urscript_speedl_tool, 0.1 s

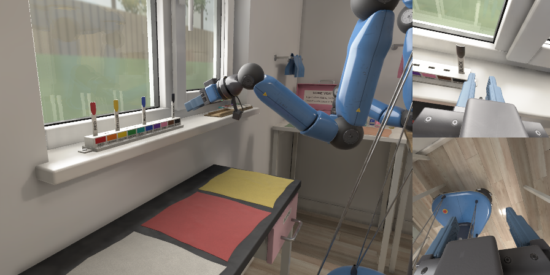R 607 318 1317, -4 100 -3, 69 5 72, 87. L -46 113 942, -78 43 45, 50 0 87, 23. Base. Camera 1163, 0 23 97, 100 0 0

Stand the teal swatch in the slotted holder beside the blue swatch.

speedl(in_tool([0.000, 0.000, 0.000, 0.00, 0.00, 0.00]), a=5) # right
rq_move(19) # right
speedl(in_tool([0.003, 0.224, -0.004, 0.03, -0.36, 0.01]), a=5) # left
rq_move(192) # left
set_base([0.000, 0.000, 0.00])
